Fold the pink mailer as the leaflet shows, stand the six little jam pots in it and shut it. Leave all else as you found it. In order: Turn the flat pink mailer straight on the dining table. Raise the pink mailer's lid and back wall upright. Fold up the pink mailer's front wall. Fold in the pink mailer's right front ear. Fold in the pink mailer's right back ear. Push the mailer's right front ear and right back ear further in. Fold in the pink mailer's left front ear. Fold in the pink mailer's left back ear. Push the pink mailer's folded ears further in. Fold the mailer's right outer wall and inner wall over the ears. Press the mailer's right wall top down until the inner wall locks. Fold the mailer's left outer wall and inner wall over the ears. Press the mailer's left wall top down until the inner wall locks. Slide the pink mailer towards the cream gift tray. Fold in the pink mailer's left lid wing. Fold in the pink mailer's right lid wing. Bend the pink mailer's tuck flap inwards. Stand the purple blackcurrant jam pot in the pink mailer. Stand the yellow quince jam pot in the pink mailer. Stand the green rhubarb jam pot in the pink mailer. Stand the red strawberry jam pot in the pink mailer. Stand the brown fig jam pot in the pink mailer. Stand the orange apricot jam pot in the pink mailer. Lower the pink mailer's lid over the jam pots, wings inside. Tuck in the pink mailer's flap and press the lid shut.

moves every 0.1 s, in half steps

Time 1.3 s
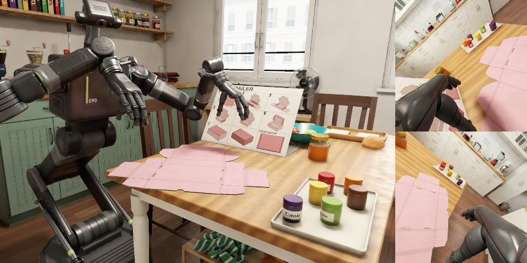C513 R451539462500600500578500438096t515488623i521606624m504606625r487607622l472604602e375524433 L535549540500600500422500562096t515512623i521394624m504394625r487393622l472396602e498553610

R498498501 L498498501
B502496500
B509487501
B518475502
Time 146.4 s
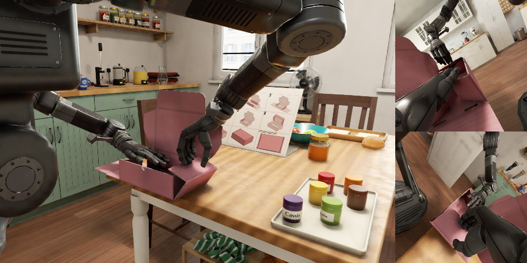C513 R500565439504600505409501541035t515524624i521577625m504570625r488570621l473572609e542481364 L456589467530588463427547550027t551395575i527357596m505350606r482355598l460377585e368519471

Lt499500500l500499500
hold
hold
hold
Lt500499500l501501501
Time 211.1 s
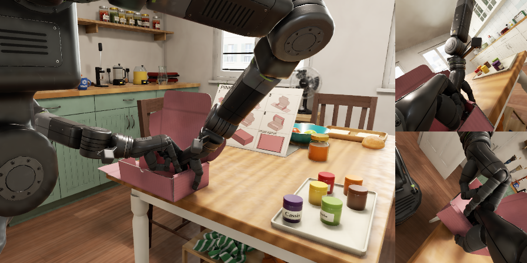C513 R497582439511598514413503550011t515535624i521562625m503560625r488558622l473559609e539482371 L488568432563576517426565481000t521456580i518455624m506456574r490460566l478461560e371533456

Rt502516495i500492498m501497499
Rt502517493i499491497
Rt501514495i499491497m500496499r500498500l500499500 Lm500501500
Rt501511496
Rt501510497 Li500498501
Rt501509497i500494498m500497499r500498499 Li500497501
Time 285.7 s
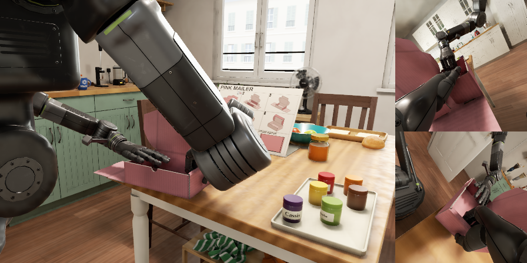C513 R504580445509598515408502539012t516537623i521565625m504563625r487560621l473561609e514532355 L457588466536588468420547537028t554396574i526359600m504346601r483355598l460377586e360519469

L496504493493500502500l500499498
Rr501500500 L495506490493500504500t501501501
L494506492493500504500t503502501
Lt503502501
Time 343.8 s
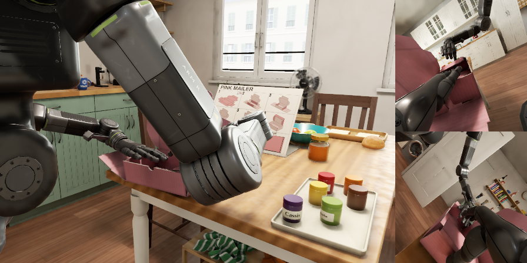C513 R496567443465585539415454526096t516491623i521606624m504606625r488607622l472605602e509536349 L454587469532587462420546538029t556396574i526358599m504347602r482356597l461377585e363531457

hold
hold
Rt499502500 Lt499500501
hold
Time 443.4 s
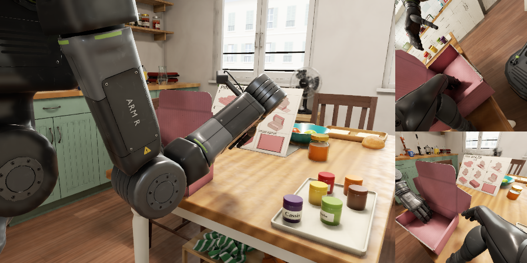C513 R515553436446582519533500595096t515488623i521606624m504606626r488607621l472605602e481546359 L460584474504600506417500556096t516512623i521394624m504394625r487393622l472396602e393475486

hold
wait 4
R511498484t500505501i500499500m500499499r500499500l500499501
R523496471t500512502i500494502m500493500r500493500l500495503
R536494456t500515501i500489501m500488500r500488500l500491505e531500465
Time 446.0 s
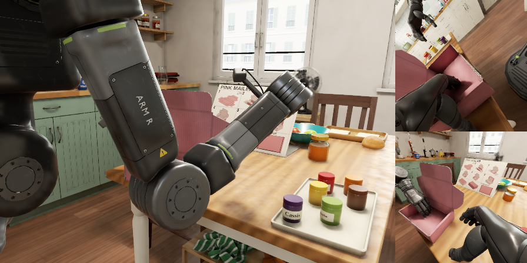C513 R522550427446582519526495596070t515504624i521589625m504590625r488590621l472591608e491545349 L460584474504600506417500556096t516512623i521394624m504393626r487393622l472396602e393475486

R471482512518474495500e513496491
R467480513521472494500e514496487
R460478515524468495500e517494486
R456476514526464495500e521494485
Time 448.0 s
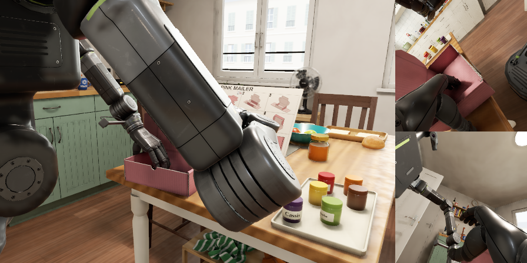C513 R488525429415527545488407534070t515504624i521589625m504589625r488590621l472591608e515531328 L460584474504600506417500556096t515512623i521394624m504393625r487393622l472396602e393475486

R547506512504536528500e527470471
R561516520497544526500e527468472
R575522528487550521500e526468474
R590528535480554517500e525468480
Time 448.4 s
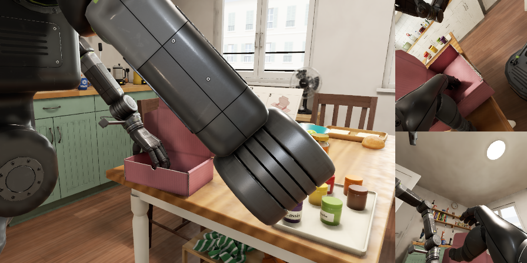C513 R500527433427514567514407535070t515504624i521589625m504589625r488590621l472591608e521525322 L460584474504600506417500556096t515512623i521394624m504394625r487393622l472396602e393475486

R601534540473558515500e524468482
R608538542466558511500e525468486
R608540542458556508500e523470492
R604540537452548509500e522472496
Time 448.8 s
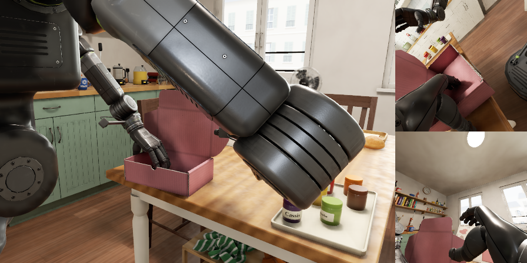C513 R521535442455526585536418544070t515504624i521589625m504589625r488590621l472591608e526519320 L460584474504600506417500556096t515512623i521394624m504394625r487393622l472396602e393475486

R587538530449540510500e518476497
R567534520451530511500e517480499
R547530512453520511500e515482500
R530528503454512514500e512482501
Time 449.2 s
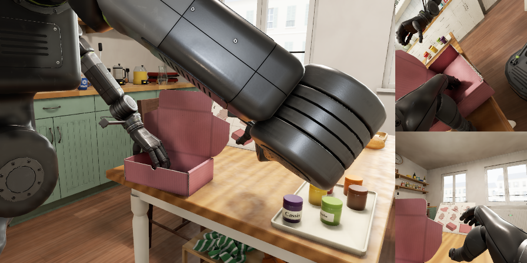C513 R536544446470551580553439559070t515504624i521589625m504589625r488590621l472591608e529514320 L460584474504600506417500556096t515512623i521394624m504394625r487393622l472396602e393475486

R516524496456506514500e510484503
R503522490459500513500e510484503
R491520487461494513500e510486501
R480514482463490512500e510486501
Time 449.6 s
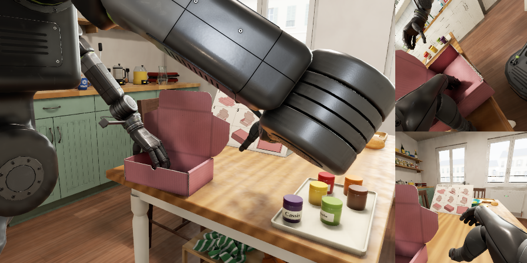C513 R538550444464568564558463572070t515504624i521589625m504589625r488590621l472591608e531511320 L460584474504600506417500556096t515512623i521394624m504394625r487393622l472396602e393475486

R475510480467488513500e510486501 Lm500500501
R471504477471486512500e508486500
R469500476476484512500e508488500
R469496476478484510500e506488500
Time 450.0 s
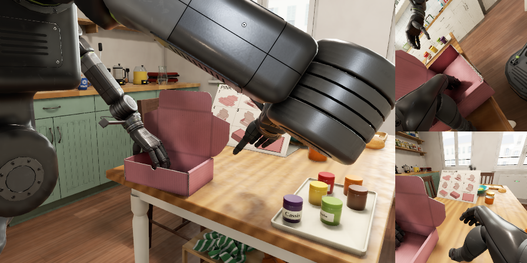C513 R532552439453576545553483583070t515504624i521589625m504589625r488590621l472591608e533508320 L460584474504600506417500556096t515512623i521394624m504394626r487393622l472396602e393475486

R469496476480484511500 L498500499
R473494479485484510500
R476494483488486507500 Lm500500499
R479494486490490505500
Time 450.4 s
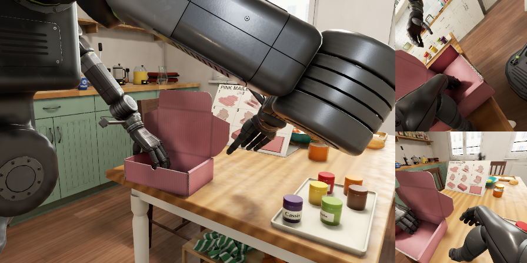C513 R527551435445577532545496589070t515504624i521589625m504589625r488590621l472591608e534506320 L460584474504600506417500556096t515512623i521394624m504394626r487393622l472396602e393475486

R484494489493492504500
R490494493
hold
hold
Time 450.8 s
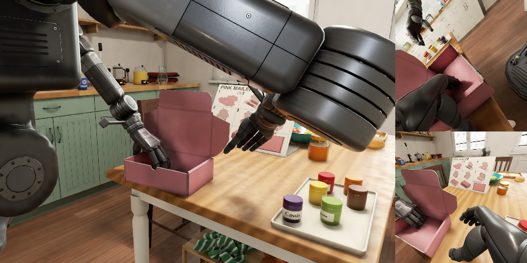C513 R525551433442577527542500591070t515504624i521589625m504589625r488590621l472591608e535505320 L460585474504600506417500556096t515512623i521394624m504394625r487393622l472396602e393475486

hold
hold
hold
Lm500500501
R496498499
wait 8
Lm500500499
hold
hold
hold
hold
Lm500500501
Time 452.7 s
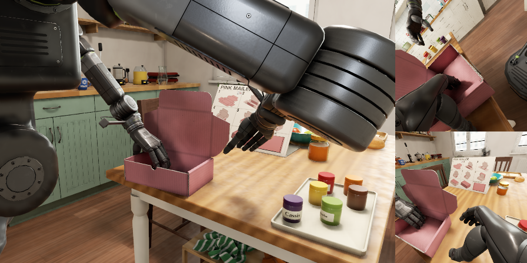C513 R525551433442577527542500591070t515504624i521589625m504589625r488590621l472591608e535505320 L460584474504600506417499556096t515512623i521394624m504394625r487393622l472396602e394475486

hold
hold
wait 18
R499498504499500502500
R501504523501502504500
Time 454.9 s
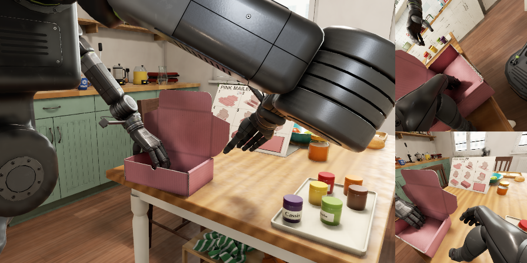C513 R525551434441576527542500591070t515504624i521589625m504589625r488590621l472591608e535506321 L460584474504600506417500556096t515512623i521394624m504394625r487393622l472396602e393475486

R504510549502506507500
R505518576505510510500
R503520590505512510500
R482516582504510507500
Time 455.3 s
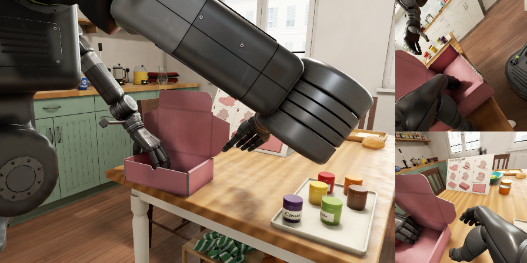C513 R526554448438572533547501588070t515504624i521589625m504589625r488590621l472591608e533512332 L460584474504600506417500556096t515512623i521394624m504394625r487393622l472396602e393475486

R463508556503506505500
R452500513
R452496478
R454494457
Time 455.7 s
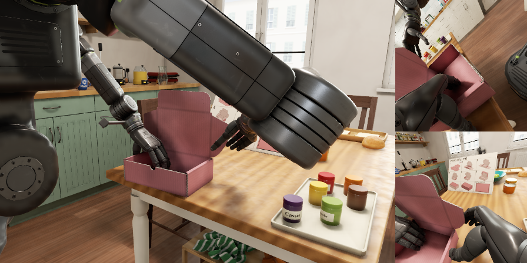C513 R517555450438570534549501587070t515504624i521590625m504589625r488590621l472591608e531515335 L460584474504600506417500556096t515512623i521394624m504393625r487393622l472396602e393475486

R452494457
R448496470500504500500
R441498487500508500500
R437498509500516500500
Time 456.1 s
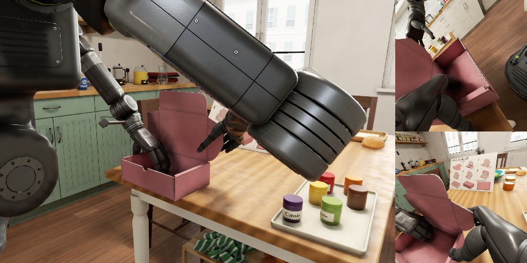C513 R508554446439571537552500585071t515504624i521590625m504589625r488590621l472591608e530516329 L460584474504600506417500556096t516512623i521394624m504393625r487393622l472396602e393475486

R439496524500522500500i500499501
R444498534500528500500 Lt499500500
R451498538500530500500
R452502542500530500500
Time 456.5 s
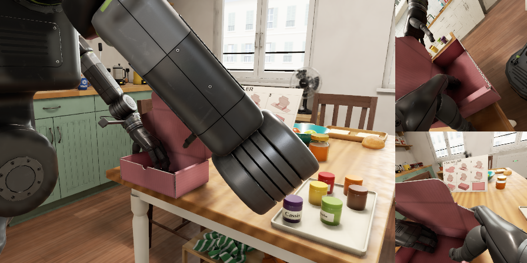C513 R500553452448570549568499573072t515504624i521591626m504592625r488591621l472592608e520528332 L460584475505600506417500556096t516515622i521394624m503395625r487393622l472396602e392475487

R453504538498526499500i500498500 Lt499497501
R471506508498504501500m500496500e483516514 Lt499495502m502499500
R491504472496480501500i500495500r500497500 Lt498493502m503499500
R517500442496464501500i501493500m501491500 Lt498491503m503499500
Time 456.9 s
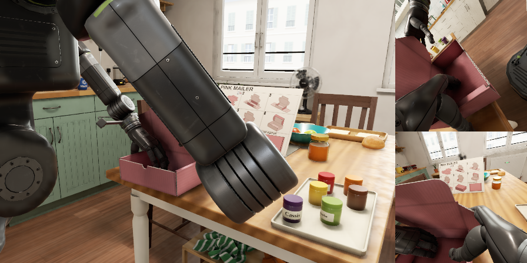C513 R499553452450570550570499572074t515504624i521592625m503594625r487592621l472592608e516532333 L459584475506600506417502556096t515517621i521394624m504393625r487393622l472396602e390476487

R535488431496460501500m501491500r500495501 Lt499490503
R542482435498466501500i500494500m501492500 Lt500491503
R539480451498476501500m500497500r500499500 Lm499500500
R523486471i500501500m500502500r500501500 Lt500502499
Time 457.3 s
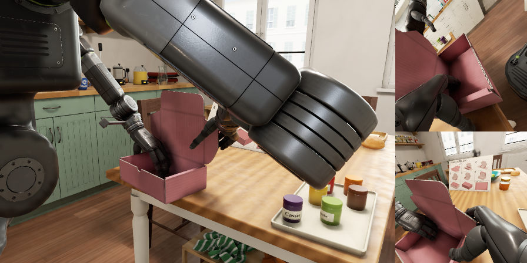C513 R506550440440570539555500584067t515504624i521586625m504585625r487588622l472592608e529516323 L461585474504600506417500556096t515508624i521394624m505393625r487393622l472396602e393475486

R508490488500494500500i500502500m500504500 Lm499501500
Ri500503500 Lt501504499
hold
R500498500 Lm500501501
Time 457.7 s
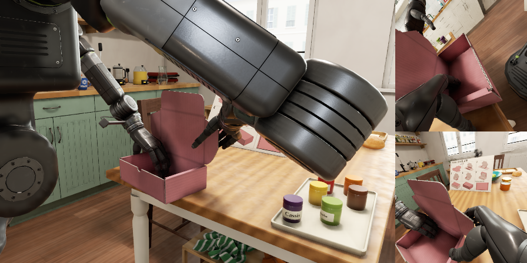C513 R506550439440570538553500585070t515504624i521589625m504589625r487589622l472592608e530513322 L460585474503600506417499556096t515512623i521394624m504393625r487393622l472396602e394475486

hold
R509498490t500497500i500503500m500503500r500504500l500503499
R526498474
R543498459
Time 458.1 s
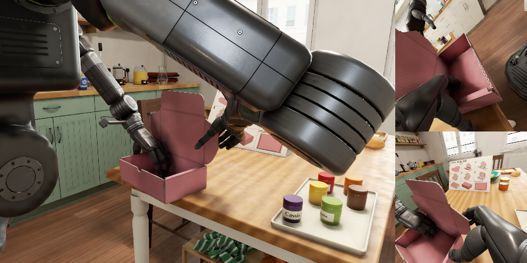C513 R510550437440570538553500585075t515502624i521592625m504592625r487593622l472594607e531511320 L460584474504600506417500556096t515512623i521394624m504393625r487393622l472396602e393475486

R552498451 Lm499501500
R543500446499498498500
R521500444496496493500
R481502444492492485500 L496486499m500501500
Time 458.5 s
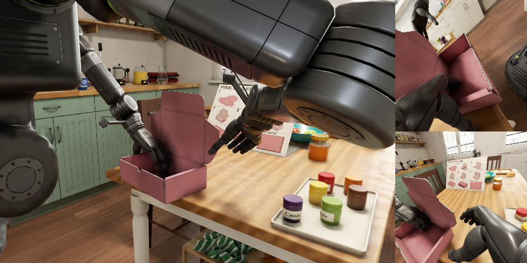C513 R516550426441573536552500585075t515502624i521592625m504592625r487593622l472594607e533502312 L460584474504600506417500556096t515512623i521394624m504394625r487393622l472396602e393475486

R440504449487488480500 L493464496
R415506463485484473500 L492440493
R412508480486480469500 L490424491m500499500
R421508508489478468500 L488418492
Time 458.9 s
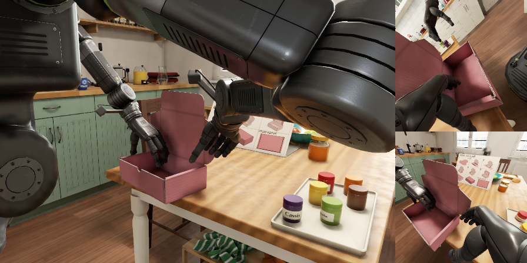C513 R502553419453585523542499591076t515502624i521592625m504592625r487593622l472594607e532502309 L459573473504600506417499556096t515512623i521394624m504394625r487393622l472396602e392466487

R435510535491476468500 L483416495e466432501
R444512555491474466500 L465426504e443446502
R448514562491474466500 L437440521e413462504
R448514564491474466500 L413452533e391478501
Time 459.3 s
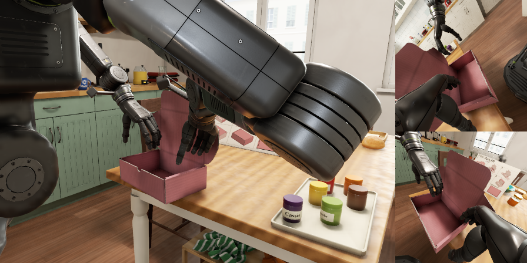C513 R492556429470595511526497596076t515502624i521592625m504592625r487593622l472594607e530514324 L451560475504600507417499556096t515512623i521394624m504394625r487393622l472396602e382455487

R448514564491474466500 L401458540e374492496
R448516564494474465500 L401460538e374498488
R448518562494474465500 L406462537e385498481
R454534557494476469500 L418466532e400500477
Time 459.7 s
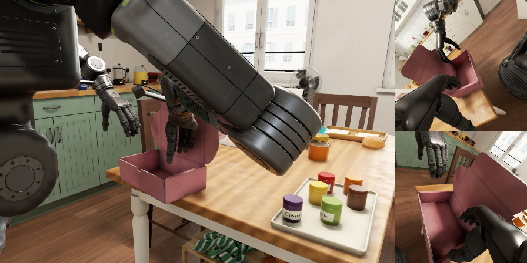C513 R483560441491600502508499600076t515502624i521592625m504592625r487593622l472594607e526521345 L432552482504600506417500556096t515512623i521394624m504394625r487393622l472396602e358453486

R464554550494482477500 L434472525e417510478
R479574537498488487500 L458482515e446514484
R490582526500494494500 L481490507e475508493
R498578514 Le496502499
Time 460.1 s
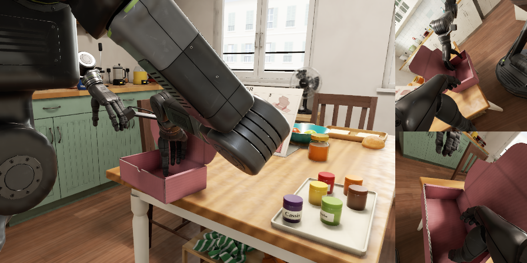C513 R480574449500600499501501600076t515502624i521592625m504592625r487593622l472594607e520525355 L425550485504600506417500556096t515512623i521394624m504394625r487393622l472396602e346455482

R500564506
R501550502
R501542502
R501534502 L499498498
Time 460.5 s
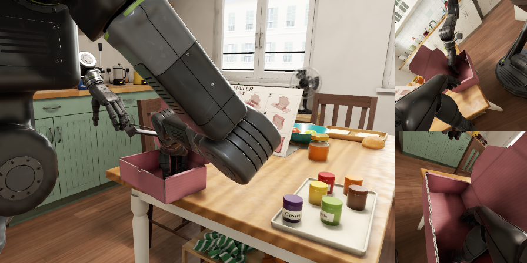C513 R480584450499600500501500600076t515502624i521592625m504592625r487593622l472594607e517529355 L425550485504600506417499556096t515512623i521394624m504394625r487393622l472396602e346455482

R500518500
hold
Rm500503501
hold
R506506495m500503501
R521506494498498499500m500504501
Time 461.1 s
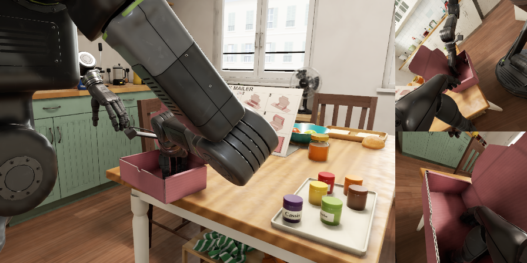C513 R480584450500600501501499600075t515502624i521592625m504590625r487593622l472594607e516529355 L425550485504600506417499556096t515512623i521394624m504394625r487393622l472396602e346455482

R540506493498496499500e525482493
R556506494498494499500m499504501e532474491
R560508493498494501500e532474489
R562508493498494501500t499499500m498501501e528474489
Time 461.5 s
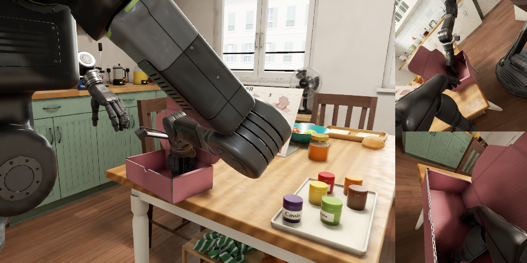C513 R487584450499600501497499600077t516502624i521592625m505594625r487593622l473594607e521526354 L425550485504600506417499556096t515512623i521394624m504394625r487393622l472396602e346455482

R562508493498496499500e526476489
R560508493498496499500
R561508491498496499500m498499501
R561508491498494499500t498500500
